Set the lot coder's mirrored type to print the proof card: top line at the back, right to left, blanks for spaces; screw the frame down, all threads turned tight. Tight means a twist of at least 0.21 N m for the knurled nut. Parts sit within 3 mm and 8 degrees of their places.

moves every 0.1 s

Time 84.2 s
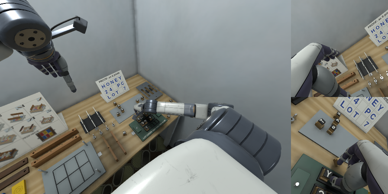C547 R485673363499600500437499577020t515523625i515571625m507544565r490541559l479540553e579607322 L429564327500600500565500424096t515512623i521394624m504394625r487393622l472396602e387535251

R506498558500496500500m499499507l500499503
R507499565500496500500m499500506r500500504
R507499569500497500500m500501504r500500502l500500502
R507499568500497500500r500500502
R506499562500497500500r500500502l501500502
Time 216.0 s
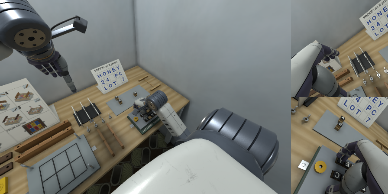C547 R490644348497600496441501581065t515504625i524585626m506584625r490540566l479539560e557637281 L429564327500600500565500424096t515512623i521394624m504394625r487393622l472396602e387535251

R526500522501508499500t500508499i500488500m500488500
R526500523501508499500t500510500i500494500m500495500
R526500523501508499500t500511500i500495500m500495500
R526500522501508499500t500501500i500499500m500499500
R526500522501508499500t500503500i500496500m500496500r500500499l500500499
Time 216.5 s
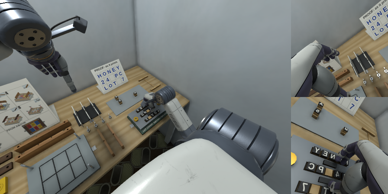C547 R503644359498600498454500589046t515514625i524575625m506575625r490540566l479539560e561636283 L429564327500600500565500424096t515512623i521394624m504394625r487393622l472396602e387535251

R526500522501508499500t500503500i500498500m500498500r500500501l501500500
R525500522501508499500t500505500
R525500522501508499500t500505500r500500501
R523500521501508499500i500498500m500498500r500500499
R520501518501507499500t500501500i500499500m501500500r500500499
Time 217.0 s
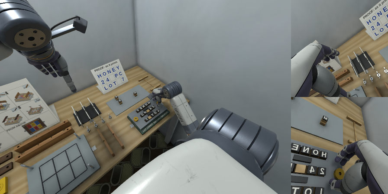C547 R516644370499600500466500594038t515520625i524572625m506573625r490540566l479539560e564634286 L429564327500600500565500424096t515512623i521394624m504394625r487393622l472396602e387535251

R514505512500505499500t500501500i501500500
R509511507500503499500i500501500m500501500
R505514504
R502514501
R500510500
